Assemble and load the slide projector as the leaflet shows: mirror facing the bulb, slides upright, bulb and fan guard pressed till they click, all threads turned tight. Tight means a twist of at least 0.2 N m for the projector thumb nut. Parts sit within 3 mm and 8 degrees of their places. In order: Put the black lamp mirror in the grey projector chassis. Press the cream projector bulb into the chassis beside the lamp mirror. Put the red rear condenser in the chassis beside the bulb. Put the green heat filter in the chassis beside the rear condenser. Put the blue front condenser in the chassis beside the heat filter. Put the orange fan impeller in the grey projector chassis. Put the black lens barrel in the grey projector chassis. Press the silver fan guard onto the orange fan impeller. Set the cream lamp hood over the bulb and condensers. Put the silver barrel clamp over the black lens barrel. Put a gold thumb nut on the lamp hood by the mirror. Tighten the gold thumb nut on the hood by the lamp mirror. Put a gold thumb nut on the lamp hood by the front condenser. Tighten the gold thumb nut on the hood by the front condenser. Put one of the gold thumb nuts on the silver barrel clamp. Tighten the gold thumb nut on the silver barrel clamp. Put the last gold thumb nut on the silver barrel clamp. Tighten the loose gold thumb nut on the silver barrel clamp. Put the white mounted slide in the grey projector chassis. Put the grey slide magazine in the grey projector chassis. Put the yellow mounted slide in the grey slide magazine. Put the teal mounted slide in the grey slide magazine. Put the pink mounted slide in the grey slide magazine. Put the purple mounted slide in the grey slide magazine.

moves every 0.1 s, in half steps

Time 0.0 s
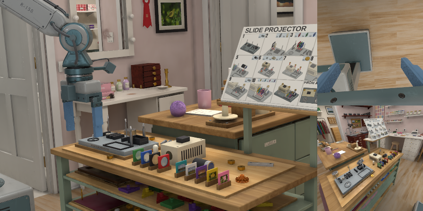C510 R456561531500600499568499427110e378459533

hold
B503500501
B512500502
B524500505
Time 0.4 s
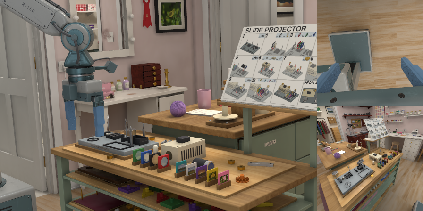C510 R457561533501600500568499427110e380459534

B536500508
B547500510
B556501512
B563501513
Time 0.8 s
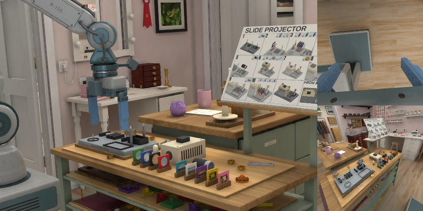C510 R472561549500600499571499429110e392459547

B567501514
B570501513
B570501514
B567501513
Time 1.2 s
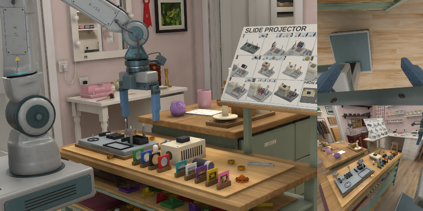C510 R492561574500600499573499432110e412459567

B562501512
B555501511
B546500509
B536500506
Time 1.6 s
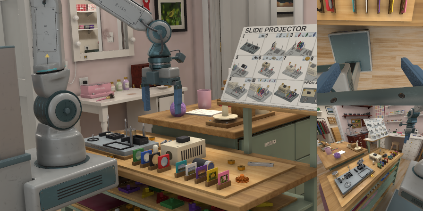C510 R506561592500600499575499434110e427459585

B524500504
B512500503
hold
hold
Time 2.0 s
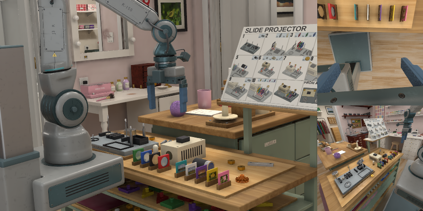C510 R508561596500600499576499435110e432459590

hold
hold
hold
R497510513500500500495
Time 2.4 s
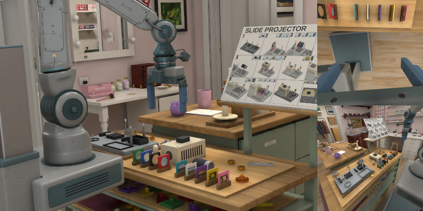C510 R508561596500600499576499435110e431459590

R492522528500502500480
R485542555500504500500
R481560575500506500475
R478572591500506500500
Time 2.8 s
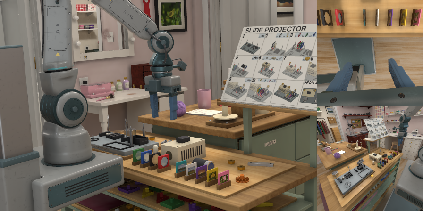C510 R506571608500600499574499432065e435459593

R476576597500506500472
R474576599502506501500
R474576599502506501491
R477576598501506498500
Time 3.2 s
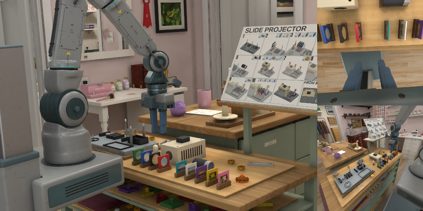C510 R501587629500600499571499429028e446461606

R476576597501506498500
R478572588503506500500
R482566574502506501500
R488548548
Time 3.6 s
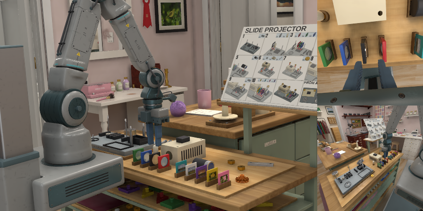C510 R496601646500600499568500427028e455466622

R494530526
R499512510
R500504503501500498500
hold
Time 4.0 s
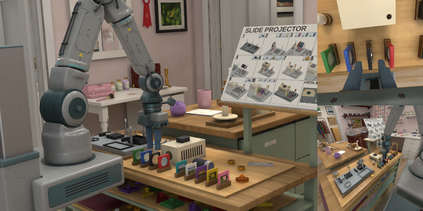C510 R496604648500600500568499426028e458469627

hold
R502514501
R502528504
R502536504
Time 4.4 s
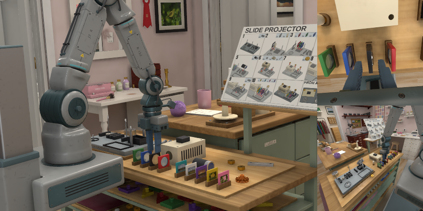C510 R496607648500600500568499427028e460470628

R502534501
R501524498
R500512500500500500472
hold
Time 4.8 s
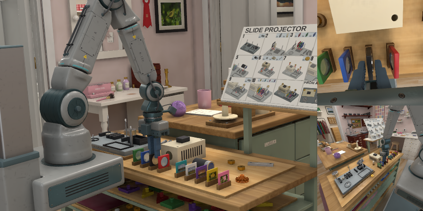C510 R496612648500600500568499427008e464473631

hold
hold
R500498500
R500490500
R500476500
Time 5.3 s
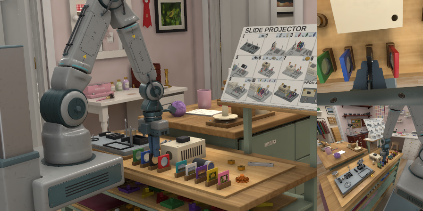C510 R496610648500600500568499427007e463472631

R496456505
R493438512
R484420531500498500500
R474412549
